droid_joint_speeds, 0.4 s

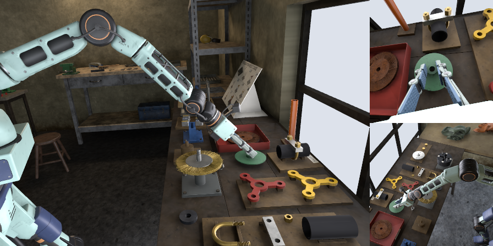R joints 4 63 -4 75 39 -2 147, 807 -111 50, 67 -14 -73, -20 -98 0, 27. Torso joints 388. Base. Camera 304 -790 471, 34 88 -34, 92 -38 -7

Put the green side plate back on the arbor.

[0.29, -0.58, 0.28, 0.64, -0.15, 0.00, -0.23, 0.91, 0.000, 0.000, 0.000, 0.000]
